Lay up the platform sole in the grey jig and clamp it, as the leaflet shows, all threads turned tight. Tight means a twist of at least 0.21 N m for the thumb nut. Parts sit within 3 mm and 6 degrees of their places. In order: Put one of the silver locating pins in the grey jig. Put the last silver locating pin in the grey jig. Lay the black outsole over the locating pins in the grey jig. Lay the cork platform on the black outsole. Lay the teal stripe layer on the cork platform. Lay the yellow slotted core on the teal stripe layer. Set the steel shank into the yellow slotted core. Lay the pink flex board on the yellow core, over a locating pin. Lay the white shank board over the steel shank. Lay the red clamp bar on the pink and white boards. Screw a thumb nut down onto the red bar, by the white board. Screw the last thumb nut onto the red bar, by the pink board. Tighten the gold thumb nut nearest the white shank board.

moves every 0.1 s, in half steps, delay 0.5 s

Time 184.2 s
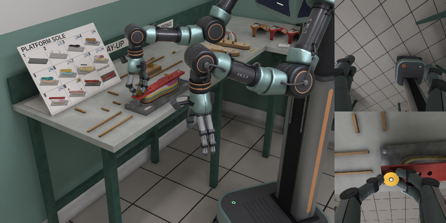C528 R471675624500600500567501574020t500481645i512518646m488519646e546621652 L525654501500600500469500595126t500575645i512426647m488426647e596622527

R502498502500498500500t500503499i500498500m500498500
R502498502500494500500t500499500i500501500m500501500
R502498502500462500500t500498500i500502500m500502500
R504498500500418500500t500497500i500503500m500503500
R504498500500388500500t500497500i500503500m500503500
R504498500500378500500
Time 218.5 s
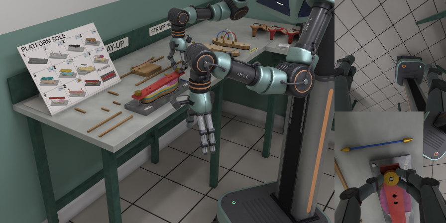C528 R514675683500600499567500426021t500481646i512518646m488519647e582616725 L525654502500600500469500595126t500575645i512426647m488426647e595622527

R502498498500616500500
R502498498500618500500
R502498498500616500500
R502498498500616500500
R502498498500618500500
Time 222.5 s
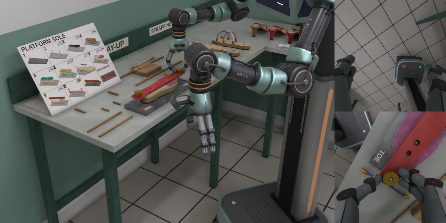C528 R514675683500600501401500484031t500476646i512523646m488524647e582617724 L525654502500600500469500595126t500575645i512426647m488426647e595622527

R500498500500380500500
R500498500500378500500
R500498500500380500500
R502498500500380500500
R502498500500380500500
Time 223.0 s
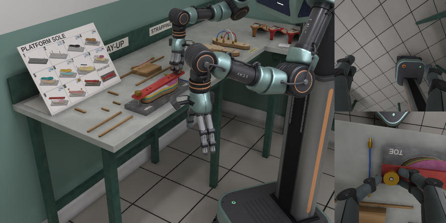C528 R514675683499600500467500406031t500476646i512523646m488524647e582617725 L525654502500600500469500595126t500575645i512426647m488426647e595622527

R502498498500380500500
R502498498500382500500
R502498498500378500500
R502498500500380500500
R502498500500410500500
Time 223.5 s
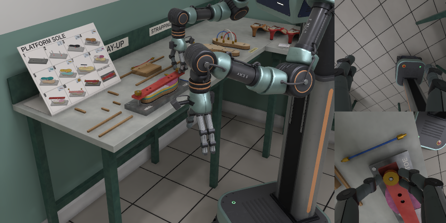C528 R514675683500600500566500425031t500476646i512523646m488524647e582617725 L525654502500600500469500595126t500575645i512426647m488426647e595622527

R502498500500458500500
hold
hold
Rt500506500i500496501m500495500
R502498500500504502500
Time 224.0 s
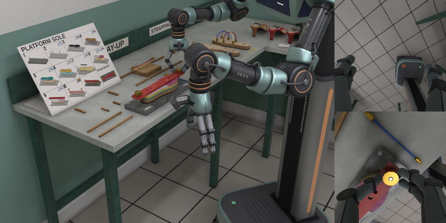C528 R514675683501600500598499521031t500476646i512523646m488524647e582617724 L525654502500600500469500595126t500575645i512426647m488426647e595622527

R502498500500506500500t500506500i500495500m500495500
R502498500500508500500t500500499i500494500m500494500
R502498500500512500500i500498499m500494500
R502498500500522500500t500506498i500497499m500498499
R502498500500556500500t500510497i500496498m500497498
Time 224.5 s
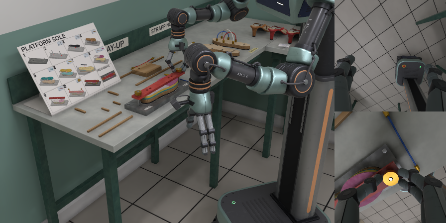C528 R514675683501600500592499539027t500478646i512522647m488522647e581617724 L525654502500600500469500595126t500575645i512426647m488426647e595622527

R500500502500592500500t500513496i500494498m500494497
R502498502500612500500i500493498
R504498502500616500500t500510497m500492498
R504498502500618500500t500507498i500495498m500494498
R504498500500616500500
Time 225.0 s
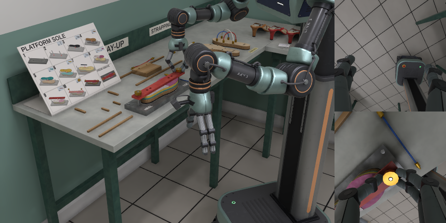C528 R514675683501600500597499525023t500479646i512518647m488519647e581617724 L525654502500600500469500595126t500575645i512426647m488426647e595622527

R504498500500618500500
R504498500500616500500
R504498500500616500500
R504498500500618500500
R504498498500616500500
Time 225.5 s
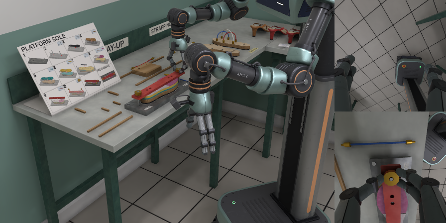C528 R514675683500600499575499433021t500480646i512518647m488519647e581617725 L525654502500600500469500595126t500575645i512426647m488426647e595622527

R504498498500616500500
R502498498500618500500
R502498498500618500500
R502498498500616500500
R502498498500616500500
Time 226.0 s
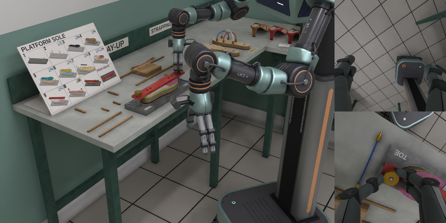C528 R514675683500600500482499402021t500480646i512518646m488519647e582616726 L525654502500600500469500595126t500575645i512426647m488426647e595622527

R502498498500616500500
R502498498500616500500
R502498498500616500500
R500498498500618500500
R500498500500618500500
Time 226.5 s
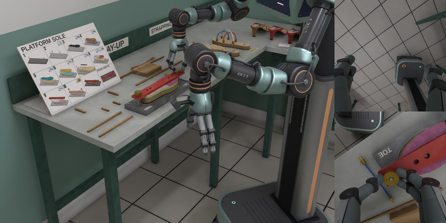C528 R514675683500600500406500465021t500480646i512518646m488519647e582617725 L525654502500600500469500595126t500575645i512426647m488426647e595622527

R500498500502616500500
R500498500502618500500
R500498500500616500500
R502498500500616502500
R502498500500614500500
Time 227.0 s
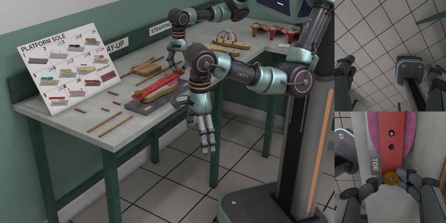C528 R514675683501600500421500561021t500480646i512518646m488519647e582618724 L525654502500600500469500595126t500575645i512426647m488426647e595622527

R502498500500616500500
R502498502500610500500
R502498500500572500500
R502498500500528500500
hold
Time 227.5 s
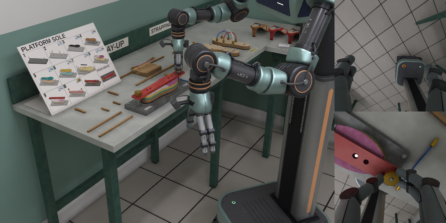C528 R514675683500600500512500599021t500480646i512518646m488519647e582618724 L525654502500600500469500595126t500575645i512426647m488426647e595622527

hold
R504498500500496500500t500505498i500497499m500495498
R504498500500486500500t500502500i500499500m500498500
R504498500500448500500t500499500i500501500m500501500
R504498498500406500500t500498500i500502500m500503500
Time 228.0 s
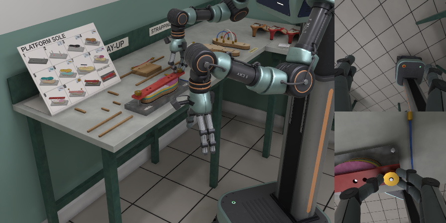C528 R514675683501600500568500573021t500480646i512518646m488519647e582618724 L525654502500600500469500595126t500575645i512426647m488426647e595622527

R504498498500384500500t500497500i500503500m500504500
R502498500500378502500t500497500i500503500
R502498500500380502500
R504498502500380500500
R504498502500378500500
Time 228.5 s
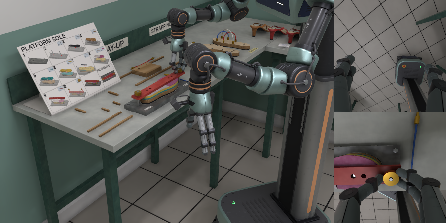C528 R514675683501600500549500587024t500479646i512520647m488520647e582618724 L525654502500600500469500595126t500575645i512426647m488426647e595622527

R502498502500380500500
R502498500500380500500
R502498502500380500500
R504498502500380500500
R502498502500378500500
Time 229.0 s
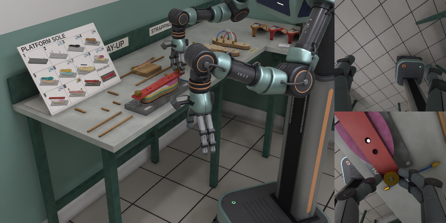C528 R514675683501600500446500584031t500475646i512523647m488523647e582618724 L525654502500600500469500595126t500575645i512426647m488426647e595622527

R502498502500378500500
R502498502500378502500
R502498502500376500500
R502498500500378500500
R500498500500378500500
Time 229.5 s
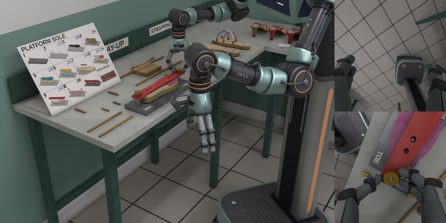C528 R514675683500600501400500496031t500475646i512523647m488523647e582617724 L525654502500600500469500595126t500575645i512426647m488426647e595622527

R500498500500380500500
R500498500500380500500
R500498500500380500500
R500498500500378500500
R500498500500378500500
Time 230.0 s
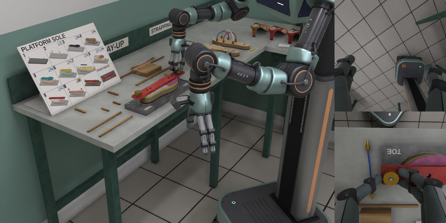C528 R514675683499600500457500410031t500475646i512523647m488523647e582617725 L525654502500600500469500595126t500575645i512426647m488426647e595622527

R502498500500378500500
R502498498500378500500
R502498498500382500500
R502498498500380500500
R502498500500380500500
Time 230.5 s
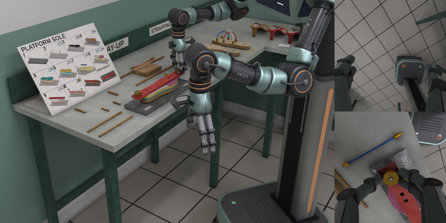C528 R514675683500600500558500418031t500475646i512523647m488523647e582617725 L525654502500600500469500595126t500575645i512426647m488426647e595622527

R502498500500412500500
R502498500500458500500
hold
hold
R502498500500504502500t500503500i500498500m500498500
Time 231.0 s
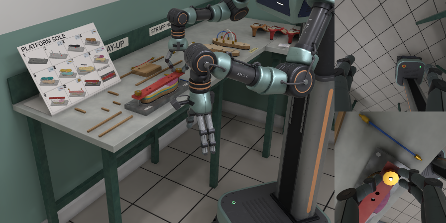C528 R514675683501600500599499511031t500475646i512523647m488523647e582617724 L525654502500600500469500595126t500575645i512426647m488426647e595622527

R502498500500506502500t500507500i500495500m500494500
R502498500500506500500i500495500
R502500500500506500500t500507500i500495500m500494500
R502500500500512500500t500501499i500499500m500494500
R502500502500522500500t500509497i500494498m500494498
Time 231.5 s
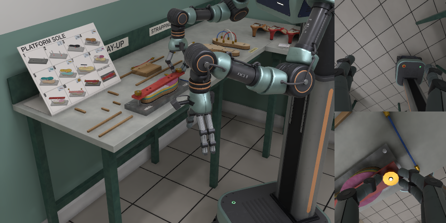C528 R514675683501600500592499539031t500475646i512523647m488523647e581618724 L525654502500600500469500595126t500575645i512426647m488426647e595622527

R502500502500556500500t500517492i500488495m500489495
R502498502500592500500t500523489i500483493m500484493
R502498502500612500500t500522490i500484494
R504498502500618500500m500485494
R504496502500618500500
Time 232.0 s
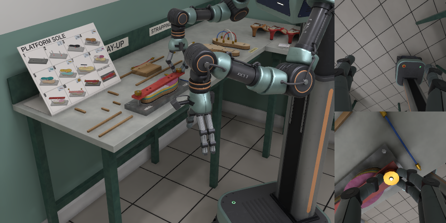C528 R514675683500600500595500532022t500480647i512520647m488518648e582618724 L525654502500600500469500595126t500575645i512426647m488426647e595622527

R504496502500618500500
R506498502500618500500
R506496500500618500500
R506496500500616500500
R506496500500618500500
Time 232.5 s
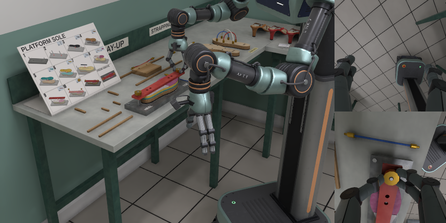C528 R513675683500600500587500451019t500482645i512519646m488517646e582617725 L525654502500600500469500595126t500575645i512426647m488426647e595622527

R506496498500614500500
R504496498500616500500
R504496498500618500500
R504496496500618500500
R504496496500616500500
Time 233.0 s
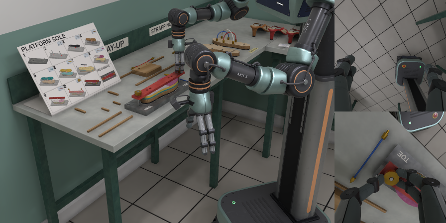C528 R514675684500600500502500400019t500482645i512519646m488517646e582616725 L525654502500600500469500595126t500575645i512426647m488426647e595622527

R502496496500616500500
R502496496500616500500
R502496496500618500500
R500496496500614502500
R500496498502616500500
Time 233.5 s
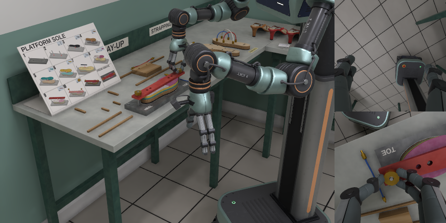C528 R514675683500600500415500447019t500482645i512519646m488517646e582617725 L525654502500600500469500595126t500575645i512426647m488426647e595622527

R500496498500616500500
R500496498500618500500
R498496500500616502500
R498496500500618500500
R498496500500618500500
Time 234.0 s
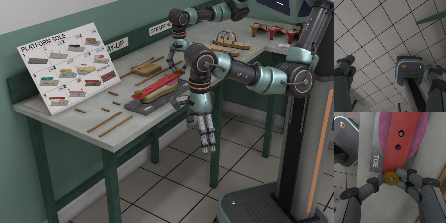C528 R515675683500600500410500544019t500482645i512519646m488517646e582618724 L525654502500600500469500595126t500575645i512426647m488426647e595622527

R498496500502616500500
R500496502502616500500
R500496502500608500500
R500496502500572500500
R502496502
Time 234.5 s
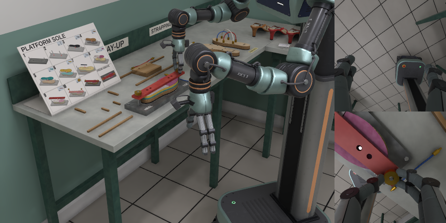C528 R514675682501600500492500600019t500482645i512519646m488517646e582618724 L525654502500600500469500595126t500575645i512426647m488426647e595622527

hold
Rt500520491m500482493
Rt500516494i500489496m500486495
Rt500505498i500496499m500495499
Rt500499500i500501500m500501500
